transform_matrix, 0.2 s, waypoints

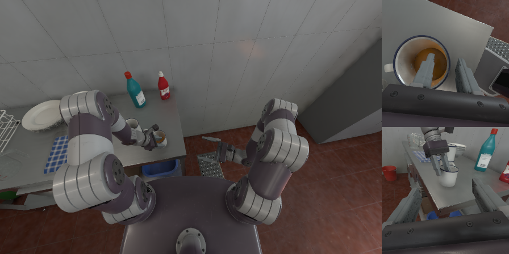R 311 -58 132, 27 96 -7, 92 -24 32, 94. L 374 176 70, 31 -43 -85, -90 -42 -11, 40. Head 0 56. Camera 11 2 772, 56 0 -83, 0 -100 0
right matrix: -0.286 0.918 0.274 0.311 0.152 -0.238 0.959 -0.058 0.946 0.316 -0.072 0.132; gripper: 0.094
left matrix: 0.308 -0.901 0.306 0.374 -0.799 -0.420 -0.431 0.176 0.517 -0.112 -0.849 0.070; gripper: 0.040
head: -0.001 0.979

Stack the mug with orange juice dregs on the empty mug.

right matrix: -0.286 0.918 0.273 0.311 0.151 -0.238 0.959 -0.059 0.946 0.316 -0.071 0.132
left matrix: 0.308 -0.900 0.307 0.374 -0.799 -0.420 -0.431 0.176 0.517 -0.113 -0.849 0.070; gripper: 0.000
head: 0.008 0.978
